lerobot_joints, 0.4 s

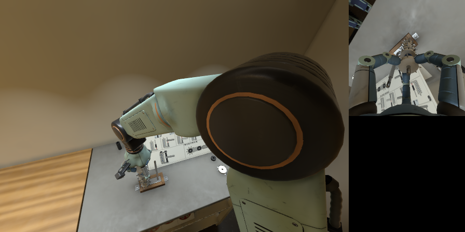R joints -31 14 109 -5 50 16, 371 225 1007, 0 0 -100, 95 31 0, 35, tips 0 -22 131, 24 12 132, -24 12 132. Torso joints 273. Base. Camera 54 184 1534, 74 -24 -63, -30 -95 0
{"j1.pos": -31.0, "j2.pos": 14.3, "j3.pos": 109.2, "j4.pos": -5.4, "j5.pos": 50.0, "j6.pos": 16.1, "grip.pos": 25, "thumb_x.pos": 0.0, "thumb_y.pos": -22.4, "thumb_z.pos": 131.5, "index_x.pos": 24.1, "index_y.pos": 12.1, "index_z.pos": 131.8, "middle_x.pos": -24.3, "middle_y.pos": 12.0, "middle_z.pos": 131.7, "t1.pos": 273.3, "forward.pos": 0.0, "left.pos": 0.0, "turn_left.pos": 0.0}

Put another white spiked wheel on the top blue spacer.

{"j1.pos": -31.0, "j2.pos": 14.8, "j3.pos": 109.7, "j4.pos": -5.4, "j5.pos": 48.9, "j6.pos": 16.2, "grip.pos": 32, "thumb_x.pos": 0.0, "thumb_y.pos": -28.9, "thumb_z.pos": 131.9, "index_x.pos": 28.2, "index_y.pos": 14.2, "index_z.pos": 132.8, "middle_x.pos": -27.9, "middle_y.pos": 14.3, "middle_z.pos": 133.5, "t1.pos": 273.3, "forward.pos": -0.1, "left.pos": 0.1, "turn_left.pos": 0.0}
